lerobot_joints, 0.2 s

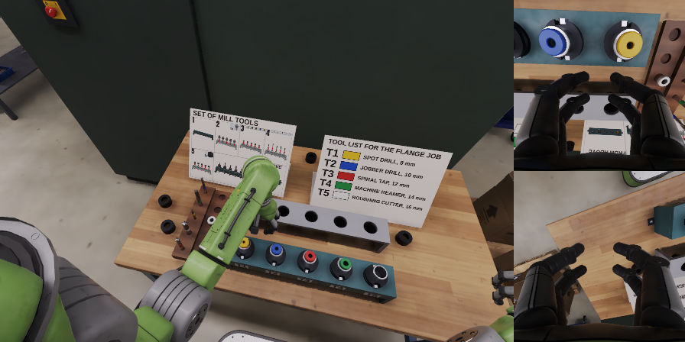R joints 52 -9 73 46 124 143 -1, 353 -543 239, 0 1 -100, 29 96 1, 40, tips 19 -28 147, 18 28 147, -18 28 146, -18 -28 146. L joints -17 -23 70 57 48 -131 -25, 449 80 169, -1 -1 -100, -1 100 -1, 28, tips 18 22 147, 18 -22 147, -18 -22 147, -18 22 147. Torso joints 841. Base. Camera 106 14 881, 60 13 -79, 21 -98 0
{"right_j1.pos": 51.9, "right_j2.pos": -8.8, "right_j3.pos": 73.1, "right_j4.pos": 45.8, "right_j5.pos": 124.0, "right_j6.pos": 143.0, "right_j7.pos": -1.4, "right_grip.pos": 32, "right_thumb_x.pos": 18.9, "right_thumb_y.pos": -28.2, "right_thumb_z.pos": 146.6, "right_index_x.pos": 18.4, "right_index_y.pos": 27.8, "right_index_z.pos": 146.7, "right_middle_x.pos": -18.4, "right_middle_y.pos": 28.2, "right_middle_z.pos": 146.3, "right_ring_x.pos": -18.4, "right_ring_y.pos": -28.2, "right_ring_z.pos": 146.3, "left_j1.pos": -17.2, "left_j2.pos": -23.2, "left_j3.pos": 70.2, "left_j4.pos": 56.8, "left_j5.pos": 48.2, "left_j6.pos": -130.8, "left_j7.pos": -24.7, "left_grip.pos": 23, "left_thumb_x.pos": 18.1, "left_thumb_y.pos": 22.2, "left_thumb_z.pos": 147.0, "left_index_x.pos": 18.4, "left_index_y.pos": -22.2, "left_index_z.pos": 146.6, "left_middle_x.pos": -18.4, "left_middle_y.pos": -22.2, "left_middle_z.pos": 146.7, "left_ring_x.pos": -18.4, "left_ring_y.pos": 22.0, "left_ring_z.pos": 146.8, "t1.pos": 840.7, "forward.pos": 0.0, "left.pos": 0.0, "turn_left.pos": 0.0}

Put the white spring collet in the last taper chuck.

{"right_j1.pos": 51.8, "right_j2.pos": -8.7, "right_j3.pos": 73.1, "right_j4.pos": 45.8, "right_j5.pos": 124.0, "right_j6.pos": 143.0, "right_j7.pos": -1.4, "right_grip.pos": 32, "right_thumb_x.pos": 18.5, "right_thumb_y.pos": -28.7, "right_thumb_z.pos": 146.1, "right_index_x.pos": 18.4, "right_index_y.pos": 27.7, "right_index_z.pos": 146.8, "right_middle_x.pos": -18.4, "right_middle_y.pos": 28.5, "right_middle_z.pos": 146.2, "right_ring_x.pos": -18.4, "right_ring_y.pos": -28.2, "right_ring_z.pos": 146.3, "left_j1.pos": -9.4, "left_j2.pos": -22.3, "left_j3.pos": 66.7, "left_j4.pos": 58.0, "left_j5.pos": 46.2, "left_j6.pos": -128.7, "left_j7.pos": -33.9, "left_grip.pos": 23, "left_thumb_x.pos": 18.0, "left_thumb_y.pos": 22.2, "left_thumb_z.pos": 147.0, "left_index_x.pos": 18.4, "left_index_y.pos": -22.5, "left_index_z.pos": 146.5, "left_middle_x.pos": -18.4, "left_middle_y.pos": -22.3, "left_middle_z.pos": 146.9, "left_ring_x.pos": -18.4, "left_ring_y.pos": 21.9, "left_ring_z.pos": 146.9, "t1.pos": 840.7, "forward.pos": 0.0, "left.pos": 0.1, "turn_left.pos": 0.0}
